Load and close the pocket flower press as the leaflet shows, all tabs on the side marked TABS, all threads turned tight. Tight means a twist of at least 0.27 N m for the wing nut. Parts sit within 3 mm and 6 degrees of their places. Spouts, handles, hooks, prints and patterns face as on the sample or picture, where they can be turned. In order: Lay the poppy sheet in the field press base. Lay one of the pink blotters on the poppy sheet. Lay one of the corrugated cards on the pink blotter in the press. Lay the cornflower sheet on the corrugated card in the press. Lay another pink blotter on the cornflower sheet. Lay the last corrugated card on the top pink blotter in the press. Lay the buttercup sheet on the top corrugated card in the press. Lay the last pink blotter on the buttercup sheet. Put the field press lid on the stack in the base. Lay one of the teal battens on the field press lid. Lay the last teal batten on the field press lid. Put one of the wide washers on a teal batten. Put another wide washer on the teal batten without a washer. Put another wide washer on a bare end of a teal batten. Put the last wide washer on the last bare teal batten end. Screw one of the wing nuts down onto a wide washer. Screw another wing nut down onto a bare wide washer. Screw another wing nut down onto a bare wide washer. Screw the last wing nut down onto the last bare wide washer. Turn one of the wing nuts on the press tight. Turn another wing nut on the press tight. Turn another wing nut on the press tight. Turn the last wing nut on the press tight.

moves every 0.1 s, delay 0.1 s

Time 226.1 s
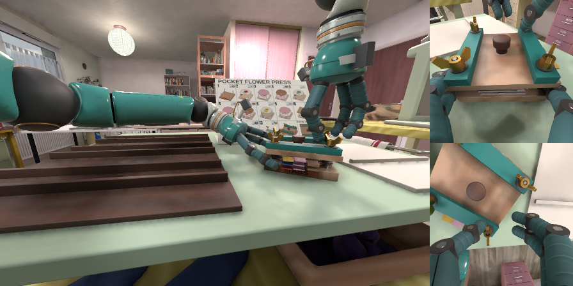C513 R558509320513599503596486523036t500469647i512523647m488523647e614443280 L538524334582542462455506411117t500568646i512434646m488435648e432497308

R512501491t500505499
R508501486t500506499
R502501483t500506499
R496500483
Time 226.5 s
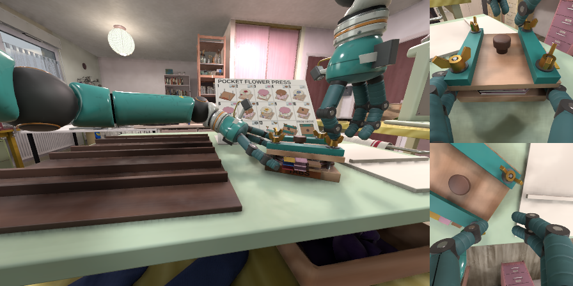C513 R563509317513599503597486522033t500473646i512523647m488523647e618444275 L538524333582542461455506411117t500568646i512434646m488435648e432497308

R490500487
R486501491e493495506
R484501497
R483501502t500495501
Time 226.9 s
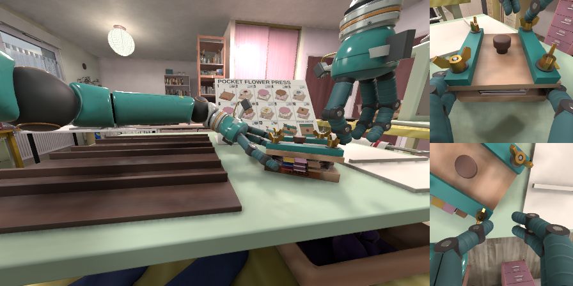C513 R560509312514599503597486522025t500480644i512523647m488523647e617442275 L538524333582542461454506411117t500568646i512434646m488435648e432496308

R486502508t500493502
R490501514t500491502
R496501517t500491502
R502502517t500493501
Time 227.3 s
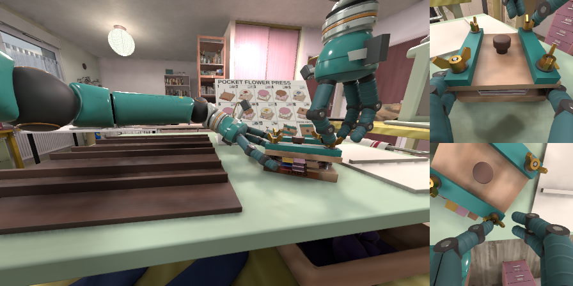C513 R553509307514599502597486521026t500480644i512523647m488523647e610442272 L536524328581542460453506412117t500568646i512434646m488435648e430496304

R509501513t500496501
R513500508t500499500
R515500502t500502500
R515501497t500504500
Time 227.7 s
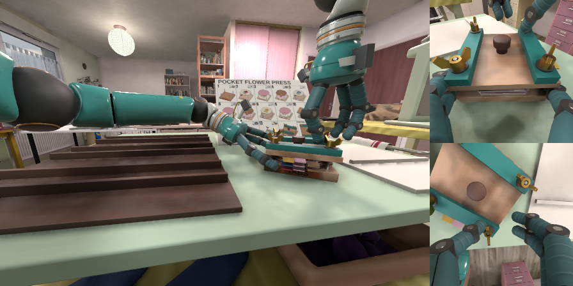C513 R556509313513599502597486521037t500469646i512523647m488523647e611443272 L536524328581542460453506412117t500568646i512434646m488435648e429496304

R512501491t500505499
R509501486t500506499
R503501483t500506499
R497500483
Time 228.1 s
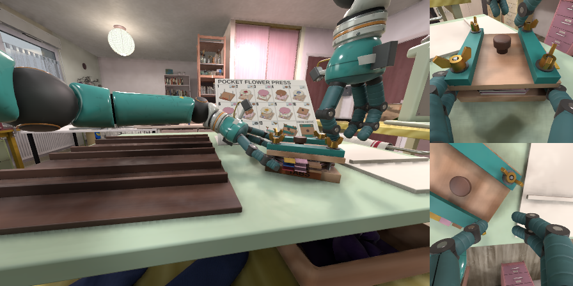C513 R561510310513599503597486520033t500473646i512523647m488523647e615444268 L536524327581542459453506412117t500568646i512434646m488435648e430496304

R491501486t500503500
R487501490e493495505
R484501496t500498500
R483501502t500495501
